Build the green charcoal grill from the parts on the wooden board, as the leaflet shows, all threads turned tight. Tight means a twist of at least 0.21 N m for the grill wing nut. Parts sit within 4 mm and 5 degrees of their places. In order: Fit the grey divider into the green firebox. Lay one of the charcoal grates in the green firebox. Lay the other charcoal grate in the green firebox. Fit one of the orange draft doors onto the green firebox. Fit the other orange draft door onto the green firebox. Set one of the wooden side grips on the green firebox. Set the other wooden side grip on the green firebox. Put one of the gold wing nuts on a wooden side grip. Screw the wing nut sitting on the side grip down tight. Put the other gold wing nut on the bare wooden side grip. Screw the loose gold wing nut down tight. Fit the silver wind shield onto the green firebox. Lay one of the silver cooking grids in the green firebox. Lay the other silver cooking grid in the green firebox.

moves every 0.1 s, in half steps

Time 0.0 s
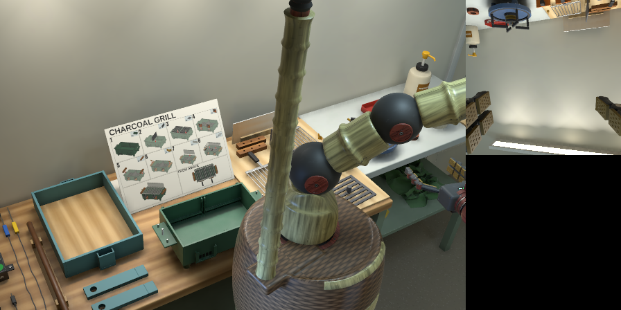C538 R656756574472510596404498472132e651648508

R496496500
R490494505500500494500
R477490513499498484493
R456482526500496470500
R436472536499492454488
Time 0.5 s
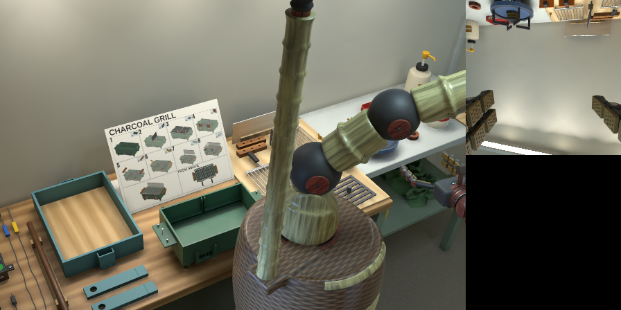C538 R651754577472514595405511471124e648644510

R417464549499488440500
R403458557498484430489
R396456560498480426500
R394456562498476424488
R396456562498472424500
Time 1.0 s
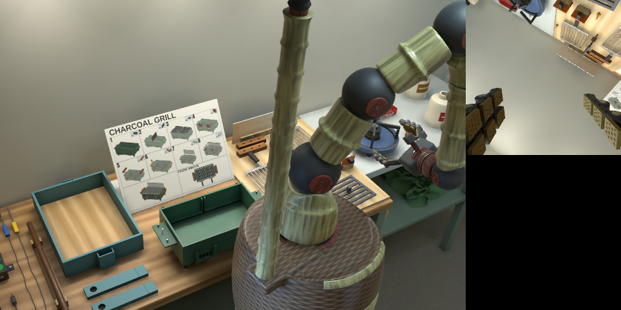C538 R627745591472533590435563457105e625623523

R396456562498470426489
R396454560500466428500
R394454560500464430489
R394454562500462430500
R394454562500458432489
